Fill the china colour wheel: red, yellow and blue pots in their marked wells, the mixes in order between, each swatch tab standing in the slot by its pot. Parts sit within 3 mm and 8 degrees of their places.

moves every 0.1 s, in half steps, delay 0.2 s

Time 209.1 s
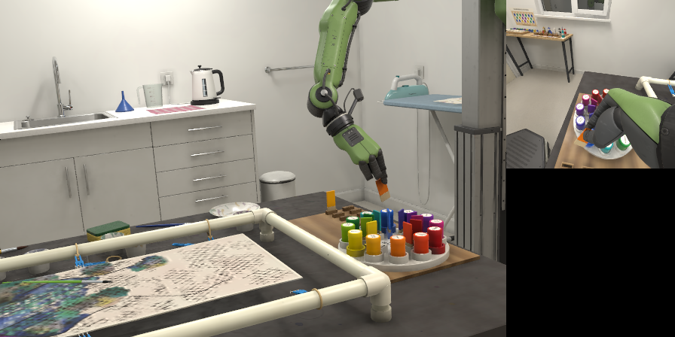C512 R566569560542587525518519404000t515537624i517552626m507544565r490541558e564464601

R499496421506536516500
R503498418500534519500
R507498423493534519500
R506498435488534518500
R506500447485532519500
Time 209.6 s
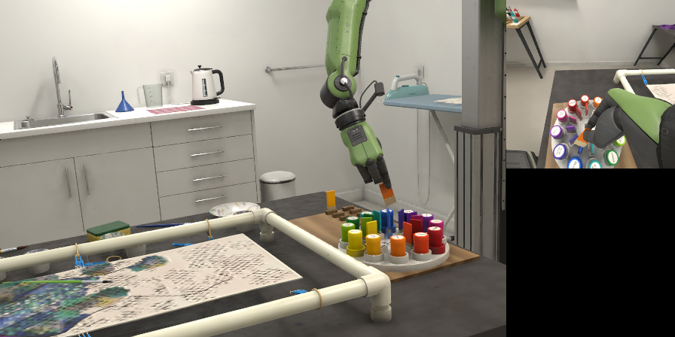C512 R565568540538590519485526405000t515537624i517552626m507544565r490541558e565459591

R504500460484532521500
R504500472484532518500
R502500482484532518500
R501500491485532516500
R500500500486534515500
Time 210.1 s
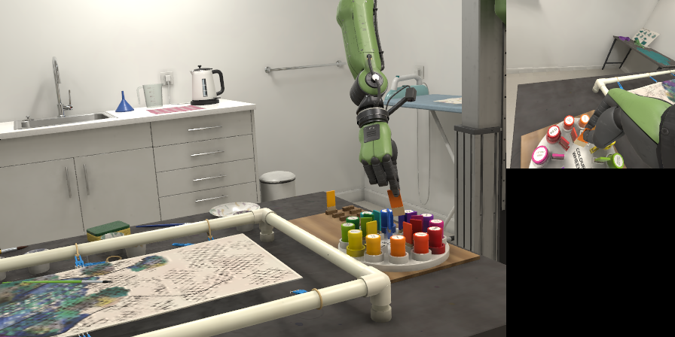C512 R566568527525597497455509411000t515537624i517552626m507544565r490541558e565461594

R500502507487536513500
R500502512487536513500
R500504512488536511500
R501504510490538508500
R502506508491538506500
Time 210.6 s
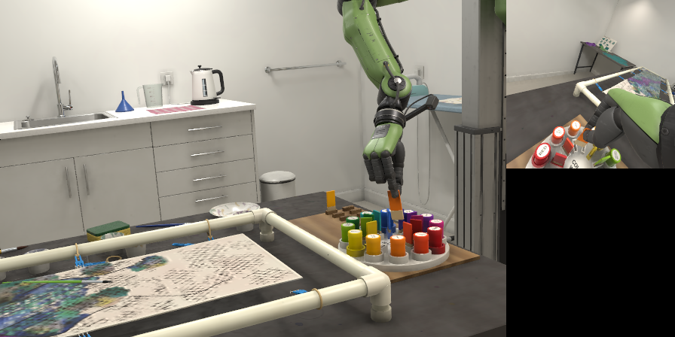C512 R565569527509598480429492430000t515537624i517552626m507544565r490541558e565473606

R502508501494538506500
R502510497495540504500
R503510492497540501500
R502512489500540500500
R500516486503538499500
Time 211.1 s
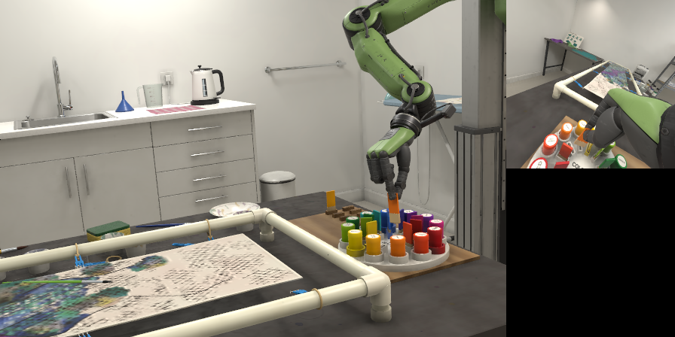C512 R565571528496596473410485460000t515537624i517552626m507544565r490541558e573494614

R499518483504538498500
R499520483508538495500
R498522484510538495500t503506499i501495498m500501500r500501500
R496522488513536494500
R495520490515534495500
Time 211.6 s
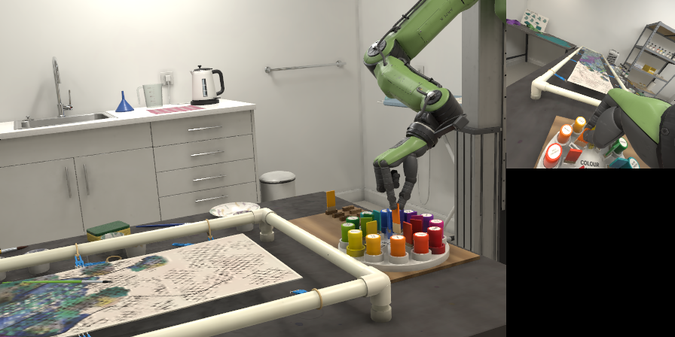C512 R565576525490597480401488492000t515537624i517552626m507544565r490541558e587512606

R497514491513526494500
R499508494510518495500
R498504499507510497500
hold
R499498502
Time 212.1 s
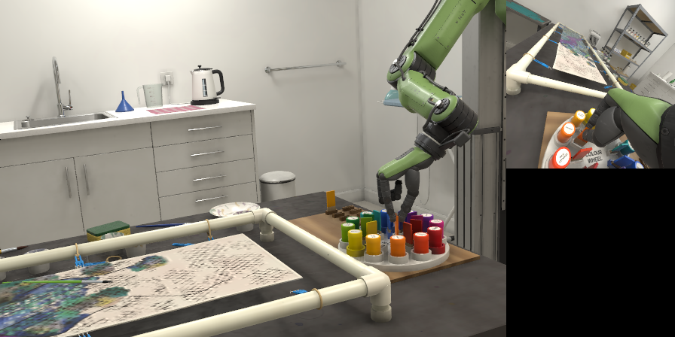C512 R564580522491599493401492515000t516538624i517553626m507545565r490542558e595517594

R500498500
hold
R496502502500502500500
R492502505502504501500
R492504505
